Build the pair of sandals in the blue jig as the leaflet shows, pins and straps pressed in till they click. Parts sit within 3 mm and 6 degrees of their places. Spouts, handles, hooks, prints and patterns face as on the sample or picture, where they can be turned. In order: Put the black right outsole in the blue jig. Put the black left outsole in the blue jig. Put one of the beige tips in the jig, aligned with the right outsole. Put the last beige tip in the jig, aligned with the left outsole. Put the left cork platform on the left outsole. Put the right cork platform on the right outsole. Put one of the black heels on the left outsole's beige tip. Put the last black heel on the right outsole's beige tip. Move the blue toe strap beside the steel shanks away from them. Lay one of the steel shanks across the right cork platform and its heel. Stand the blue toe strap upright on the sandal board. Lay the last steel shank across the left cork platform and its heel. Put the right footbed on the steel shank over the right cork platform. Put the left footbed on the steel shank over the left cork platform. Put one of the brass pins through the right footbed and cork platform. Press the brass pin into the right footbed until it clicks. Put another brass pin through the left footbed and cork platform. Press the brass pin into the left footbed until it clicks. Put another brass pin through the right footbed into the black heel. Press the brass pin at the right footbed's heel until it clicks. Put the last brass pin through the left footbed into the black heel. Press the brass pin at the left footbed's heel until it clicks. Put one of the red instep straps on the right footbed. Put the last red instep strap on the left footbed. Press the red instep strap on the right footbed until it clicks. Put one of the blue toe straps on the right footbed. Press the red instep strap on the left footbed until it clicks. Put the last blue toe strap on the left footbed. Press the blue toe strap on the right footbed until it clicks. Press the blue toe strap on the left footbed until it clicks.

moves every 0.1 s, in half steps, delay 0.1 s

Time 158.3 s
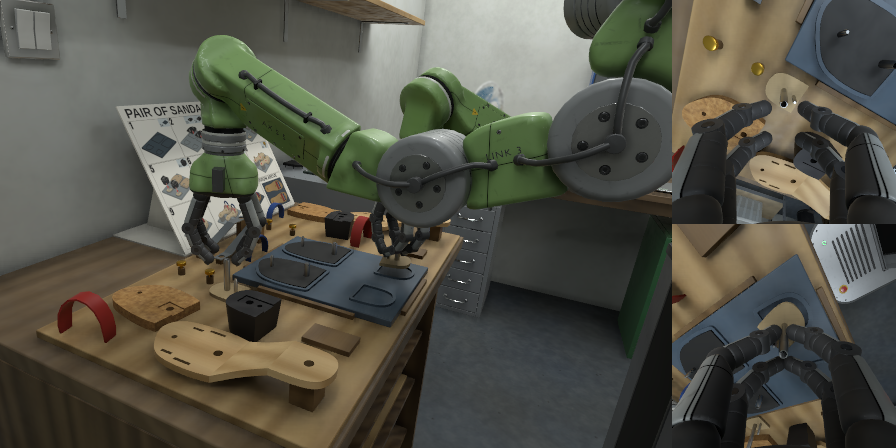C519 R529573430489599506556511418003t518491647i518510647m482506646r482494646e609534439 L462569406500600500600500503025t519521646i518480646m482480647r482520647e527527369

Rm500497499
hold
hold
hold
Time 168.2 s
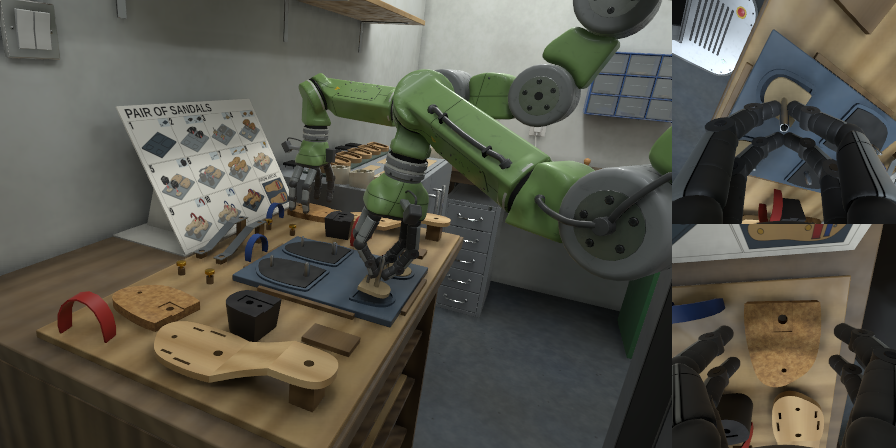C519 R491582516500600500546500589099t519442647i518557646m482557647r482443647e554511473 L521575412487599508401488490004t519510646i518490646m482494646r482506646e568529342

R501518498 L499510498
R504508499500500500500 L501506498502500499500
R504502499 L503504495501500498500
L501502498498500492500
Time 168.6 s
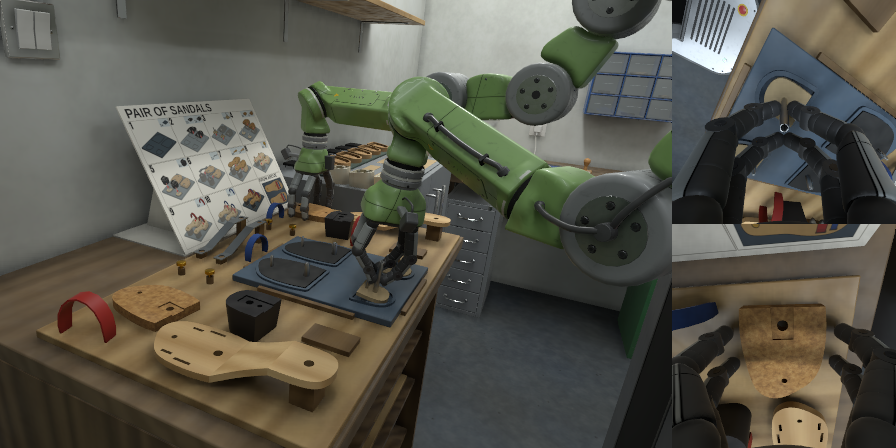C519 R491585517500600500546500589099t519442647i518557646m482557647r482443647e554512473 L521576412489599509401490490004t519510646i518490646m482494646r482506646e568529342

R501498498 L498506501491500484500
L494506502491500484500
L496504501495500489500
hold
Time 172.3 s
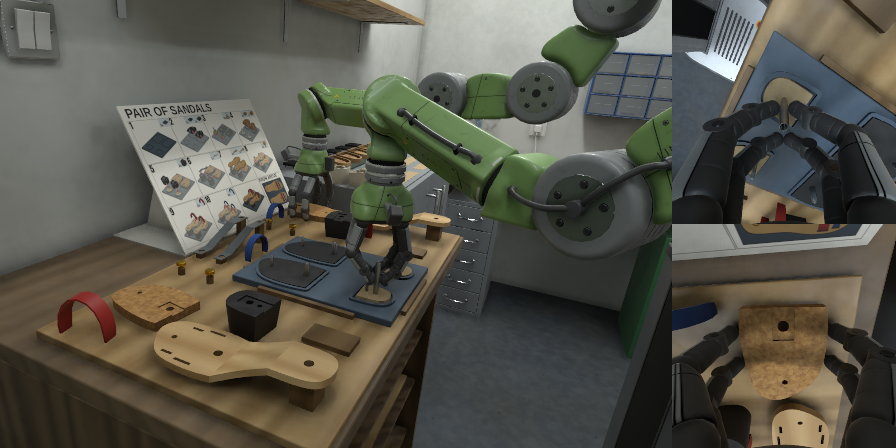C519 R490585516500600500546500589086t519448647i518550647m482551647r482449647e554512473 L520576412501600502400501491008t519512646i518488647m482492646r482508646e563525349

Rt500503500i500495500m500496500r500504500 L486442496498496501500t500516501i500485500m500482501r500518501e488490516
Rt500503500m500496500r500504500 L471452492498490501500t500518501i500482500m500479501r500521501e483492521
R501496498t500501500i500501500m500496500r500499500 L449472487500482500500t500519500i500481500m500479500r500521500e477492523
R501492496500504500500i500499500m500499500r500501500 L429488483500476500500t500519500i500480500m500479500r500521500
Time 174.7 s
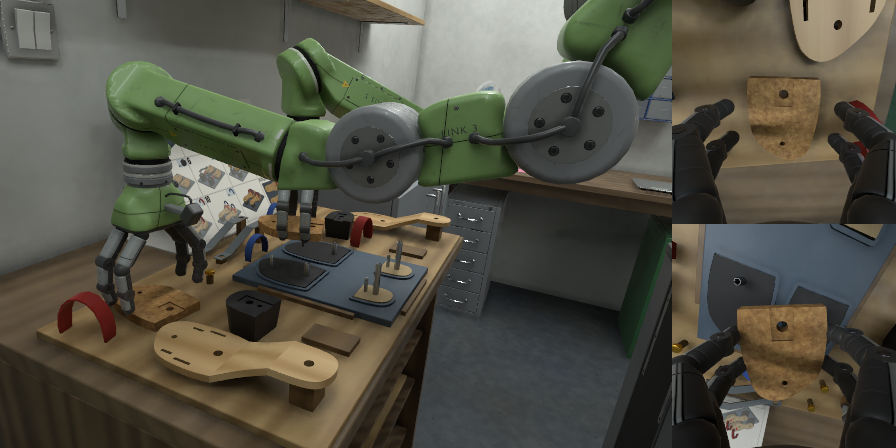C519 R488568429500600501478500402077t519453647i518546647m482545646r482454646e562528434 L441579394500600500446500416099t519557647i518443647m482443647r482557647e514521367

R500532469498534501500 L502498501
R501518487498514501500
R502506499
hold
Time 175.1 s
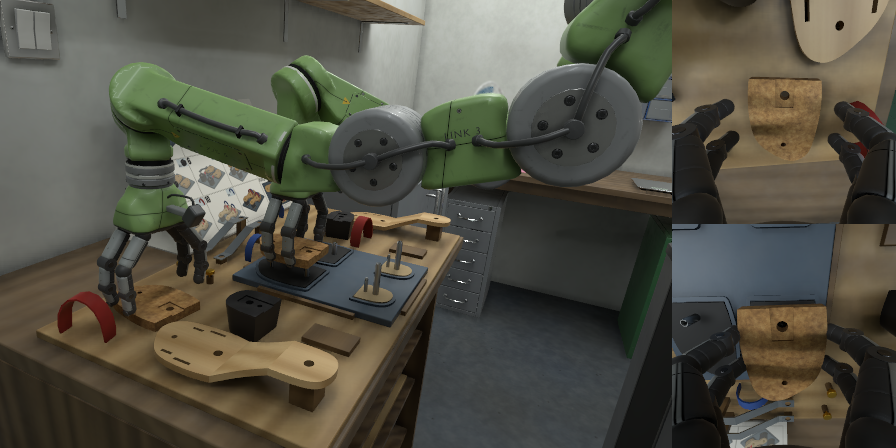C519 R487574423500600500458500409077t519453647i518546647m482545646r482454646e562531433 L441579394500600500446500416099t519557647i518443647m482443647r482557647e514521367

hold
hold
hold
hold
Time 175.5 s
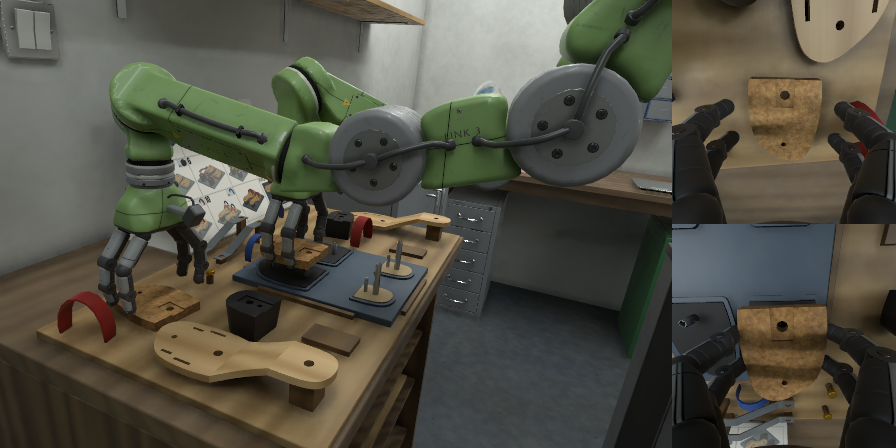C519 R488573423500600500458500409077t519453647i518546647m482545646r482454646e562531433 L441579394500600500446500416099t519557647i518443647m482443647r482557647e514522367

R502500501
R503500503
hold
hold
hold
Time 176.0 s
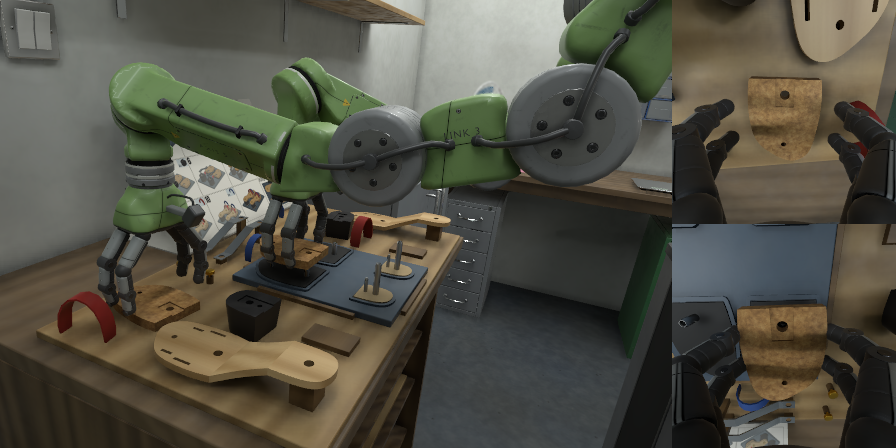C519 R488574424500600500458500409077t519453647i518546647m482545646r482454646e562532433 L441579394500600500446500416099t519557647i518443647m482443647r482557647e514522367

R502502499500502500500 L502502501
R502504499 L501510502
R502506499501502498500 L500522500
R500506500 L502530499t499497500i500502500m500502500r500498500
R500506500 L504524501t499495500i500504500m500504500r500496500
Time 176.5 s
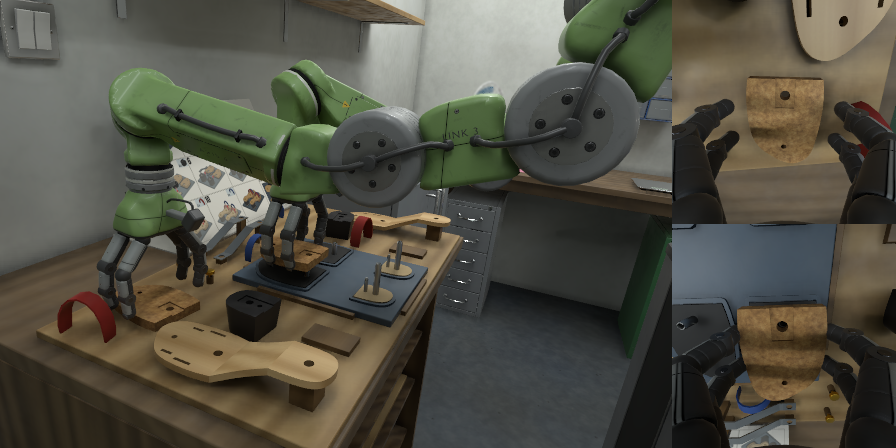C519 R487575424501600500456501410077t519453647i518546647m482545646r482454646e561532433 L441582394500600500446500416099t519557647i518443647m482443647r482557647e513523367

R502508499 L504514501
R504514501 L502504499t500497500i500504500m500504500r500496500
R504520501 Li500504500m500504500r500496500
R504530501 Lt500499500i500504500m500505500r500496500
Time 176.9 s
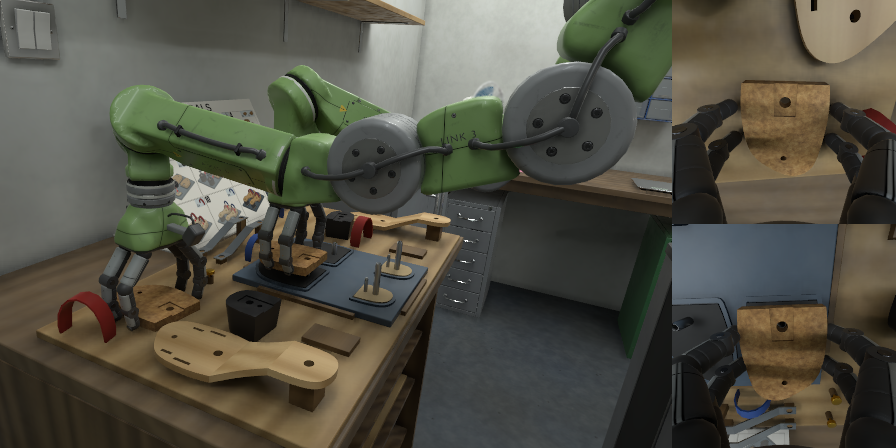C519 R487577424501600500456501410077t519453647i518546646m482545646r482454646e561532433 L441585394500600500446500416090t518553647i518446647m482447647r482553647e514524367

R504536501 Lt500498500i500504500m500505500r500496500
R504532501 Lt500497500i500504500m500505500r500495500
R504522501 Lt500497500i500504500m500505500
R506520500500500500500 Lt500497500i500504500m500505500r500495500
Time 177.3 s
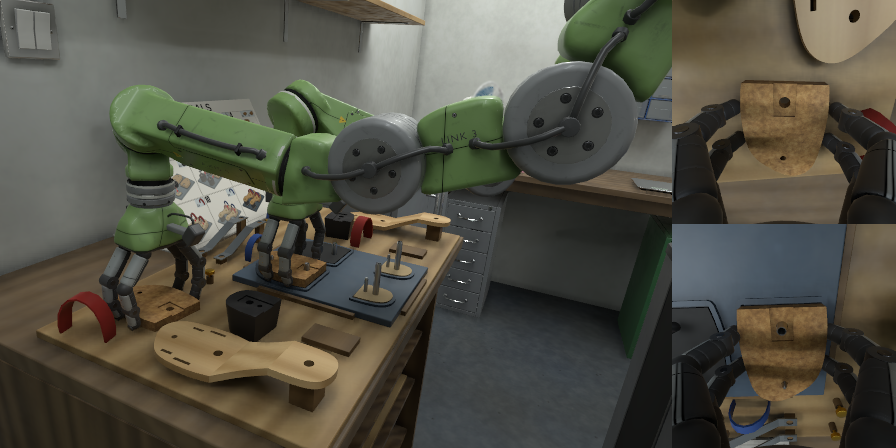C519 R487582424501600500456500410077t519452647i518546646m482545646r482453646e562534433 L441585394500600500446500416084t518551647i518451647m482452647r482549647e514524367

R504518501 L501500502t500496500i500499500m500499500r500501500
R504510501 Lt500492500i500512500m500512500r500487500
R504502501 Lt500483499i500526497m500526497r500473497
R504502501 Lt500476497i500538493m500539492r500462493
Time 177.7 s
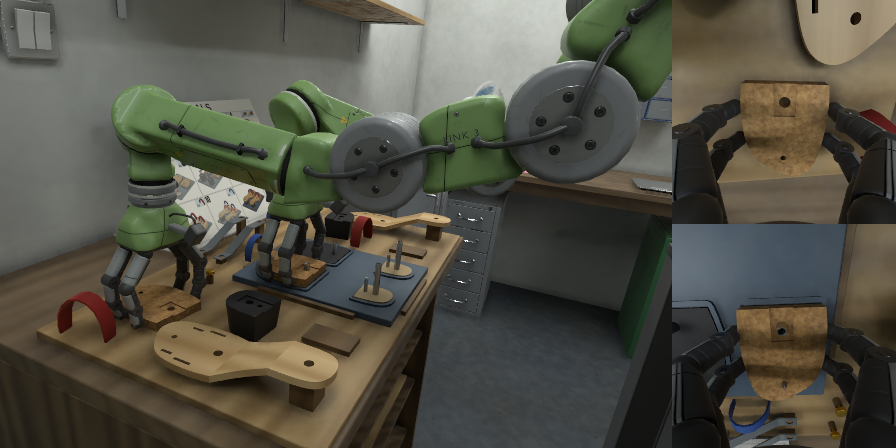C519 R487581424500600500456500410077t519452647i518546646m482545646r482454646e562534433 L441585394500600500446500416080t518548647i518452647m482453647r482547647e513524367

Lm500537492r500464493
hold
Li500535493
hold
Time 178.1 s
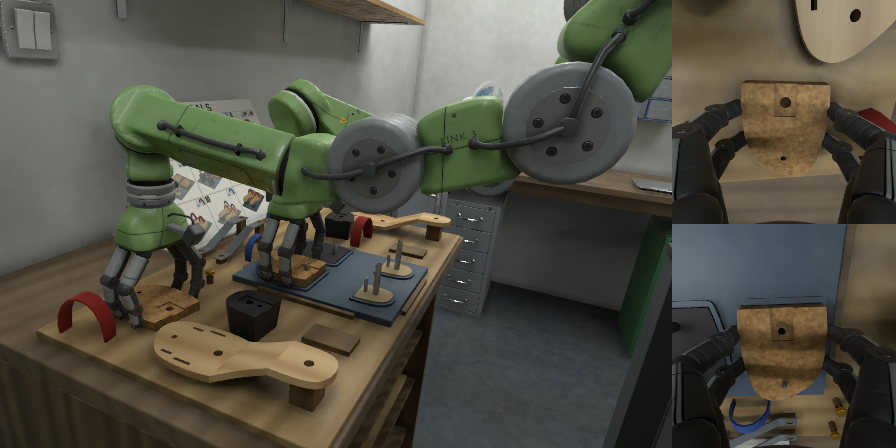C519 R487581424500600500456500410077t519452647i518546646m482545646r482454646e562534433 L441585394500600500446500416078t518547647i518454647m482455647r482546647e514524367

hold
R504498501t500512499i500481498m500482498r500519498
R504496501t500501500i500500501m500500501r500500501
Rt500499500i500501500m500501500r500499500
Rt500498500i500501500m500501500r500499500
Rt500498500i500501500m500501500r500499500
R502492501t500498500i500502500m500502500r500498500
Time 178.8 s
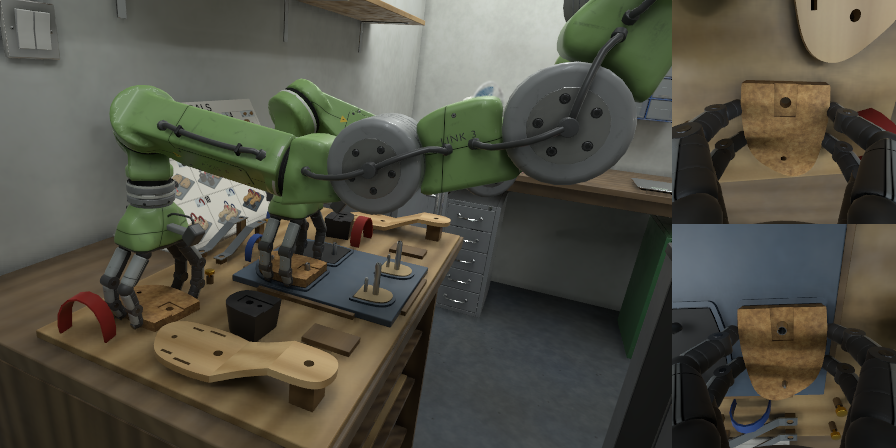C519 R487581424501600500456500410082t519450646i518548647m482547647r482451647e562534433 L441585394500600500446500416078t518547647i518454647m482455647r482546647e514524367

R506478507t500493500i500508500m500509500r500492500
R512462520t500495500r500493500
R526448547i500505500m500506500r500495500 L504492501
R538440575 L507482504
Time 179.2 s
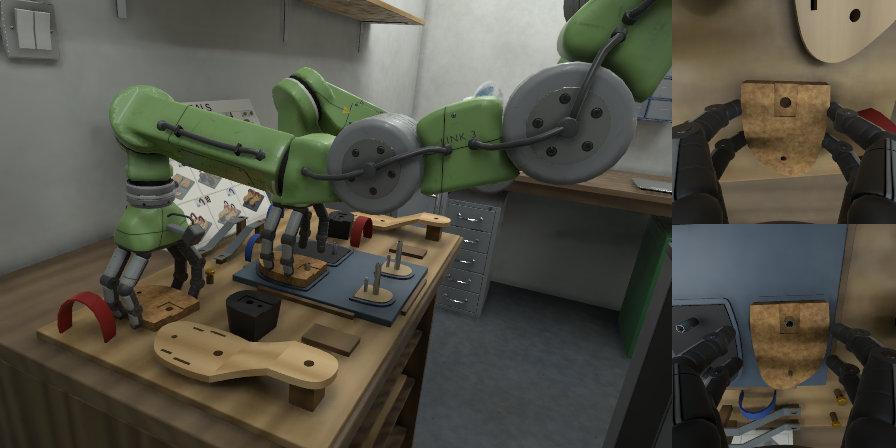C519 R489576426500600500457500410095t519444647i518555647m482555647r482445647e563533433 L441585394500600500446500416078t518547647i518454647m482455647r482546647e514524367

R550438598 L521466517498498501500
R557440613 L538452533
R561454620 L561444556500496500500
R561470622 L581442575500496500500
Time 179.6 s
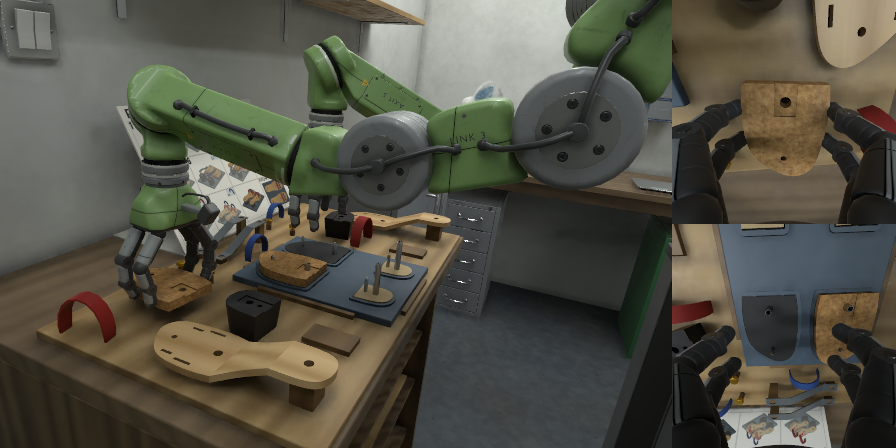C519 R500562451500600500456499410095t519444647i518555647m482555647r482444647e572527442 L448576401499600500447500415078t518547647i518454647m482455647r482546647e518523369

R561490620 L594446584500494500500
R558502619 L597452587499494498500
R558510619502500499500 L598472589499494498500
R557512615 L598492589499494498500
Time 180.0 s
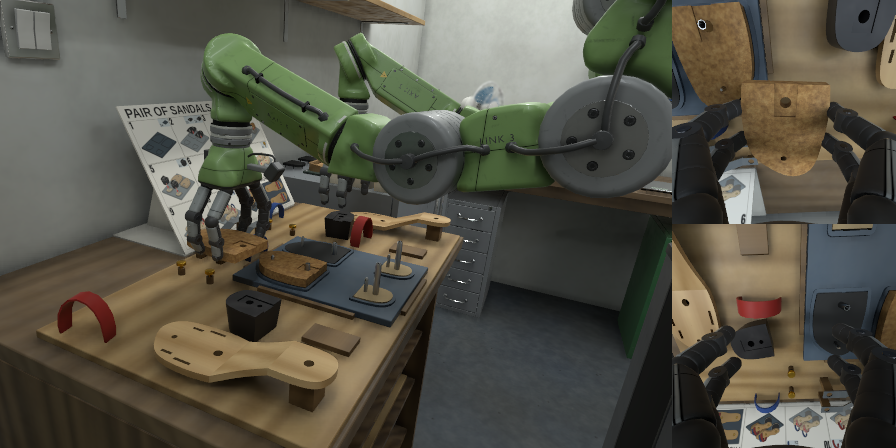C519 R512562476500600499456499410095t519444647i518555647m482555647r482444647e579525449 L468567419499600500451499413078t518547647i518454647m482455647r482546647e528523375

R550512598 L598508589501494498500
R539508578 L597516587501494498500
R523504545 L594520584502494499500
R512502520 L589520579502494499500
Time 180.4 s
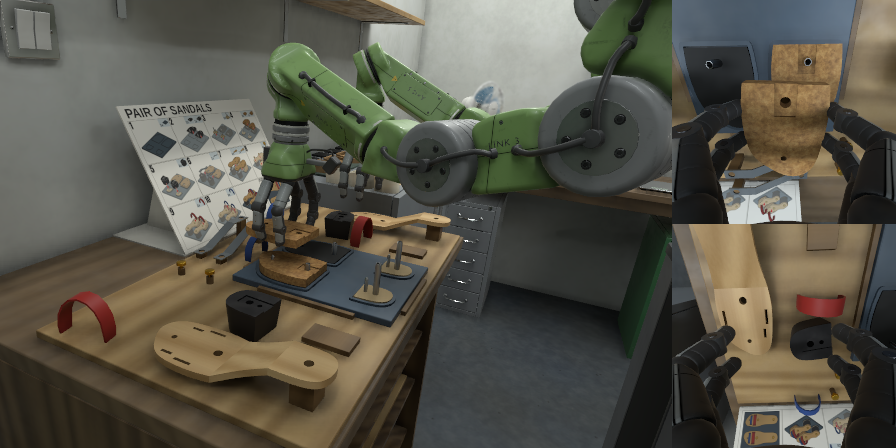C519 R519564493500600500457499410095t519444647i518555647m482555647r482444647e581526453 L488570438499600500455499411078t518547647i518454647m482455647r482546647e536526381

R505500503 L574518562
L552516544502496499500
L529510521
L510502507
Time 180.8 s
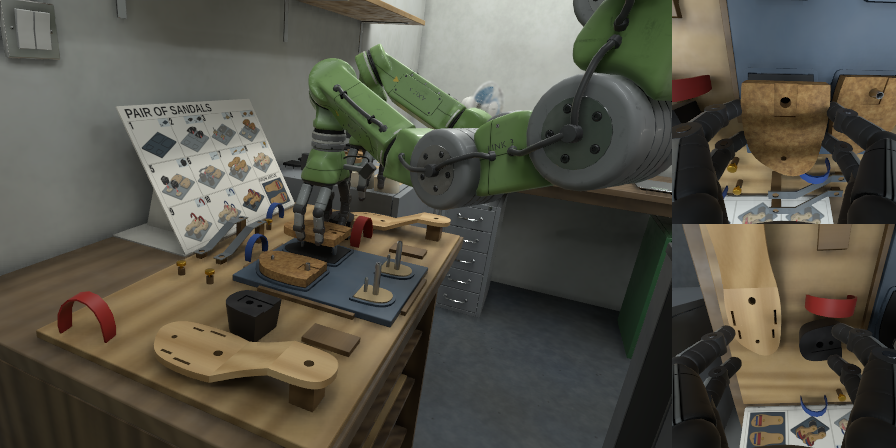C519 R520564494500600500457500410095t519444647i518555647m482555647r482444647e581526453 L499573449499600500457499410078t518547647i518454647m482455647r482546647e540528385

hold
hold
hold
hold
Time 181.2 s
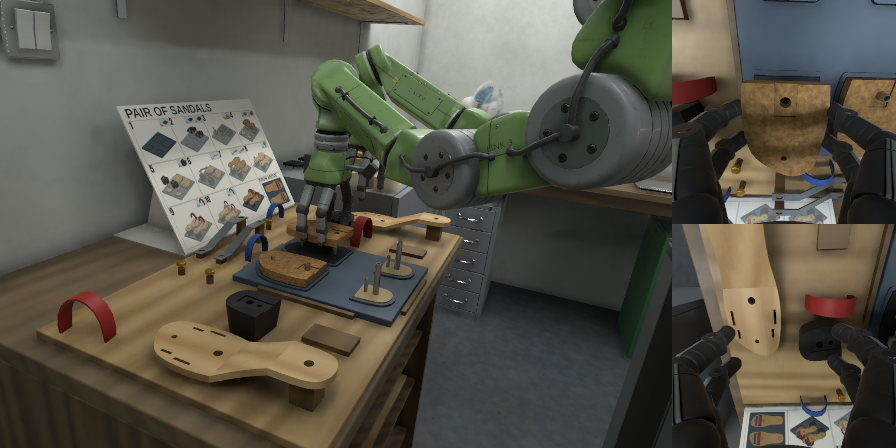C519 R520564493500600500457500410095t519444647i518555647m482555647r482444647e581526453 L499573449499600500457500410078t518547647i518454647m482455647r482546647e540528386

hold
R501498496 L501498496
hold
R501498496
L501498498
hold
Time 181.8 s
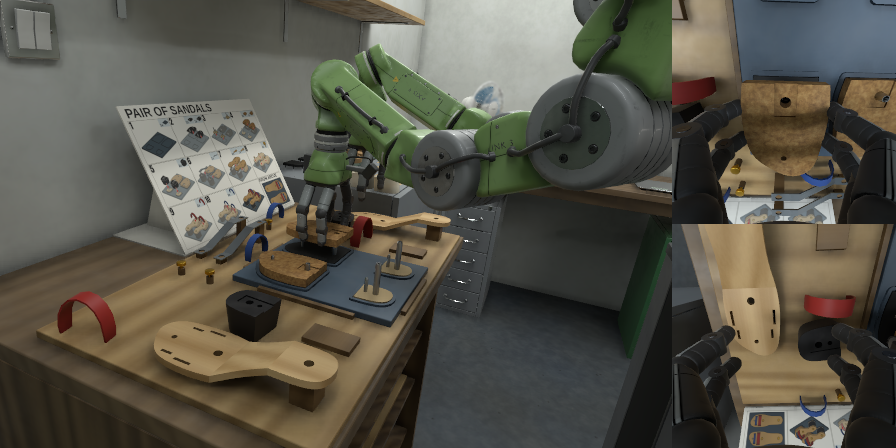C519 R520564493500600500457500410095t519444647i518555647m482555647r482444647e581526453 L499573449499600500457500410078t518547647i518454647m482455647r482546647e540528385

hold
L501502498
L499504498499500498500
L499506498
L499506498
